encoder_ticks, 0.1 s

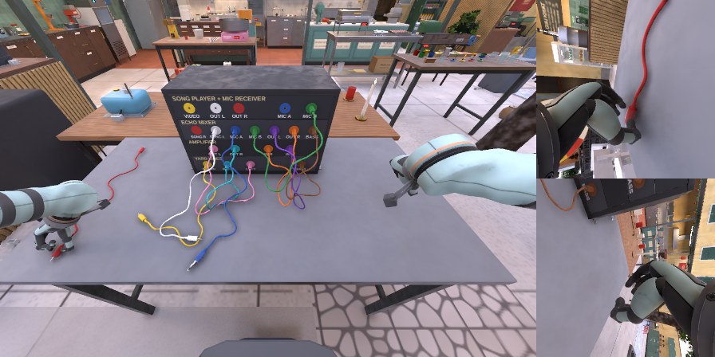R joints 79 88 -62 134 86 -113 92, 476 -333 197, 6 -53 -85, 100 3 5, 14, tips 15 21 90, 14 58 91, 5 36 62. L joints 78 84 -103 81 106 -109 135, 383 601 8, -53 5 -84, -1 -100 -5, 14, tips 15 -21 90, 15 -58 91, 5 -36 62. Torso joints 197. Base. Head 0 35. Camera 177 1 518, 70 0 -71, 0 -100 0
2949,3049,1348,3576,3028,757,3090,14,15,21,90,14,58,91,5,36,62,2931,2999,875,2974,3249,811,3585,14,15,-21,90,15,-58,91,5,-36,62,197,0,0,2048,2048,2445

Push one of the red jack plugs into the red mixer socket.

2949,3049,1348,3577,3028,757,3090,14,15,21,90,14,58,92,5,36,62,2923,2994,875,2970,3242,821,3586,14,15,-20,90,15,-58,91,5,-36,62,197,0,0,2048,2047,2445
